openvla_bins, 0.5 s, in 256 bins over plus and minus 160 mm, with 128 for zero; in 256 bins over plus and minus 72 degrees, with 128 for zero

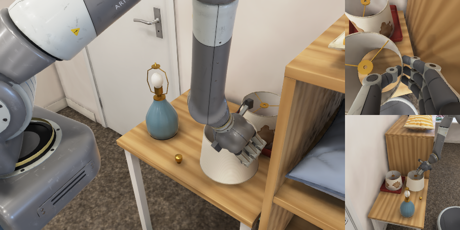R 224 107 892, 52 49 70, 57 40 -71, 0, tips 0 -11 175, 30 5 177, 0 9 177, -30 6 177. Camera 786, -7 -80 -59

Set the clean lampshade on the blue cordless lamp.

90 43 120 127 117 120 0 128 128 128 128 128 128 128 128 128 128 128 128
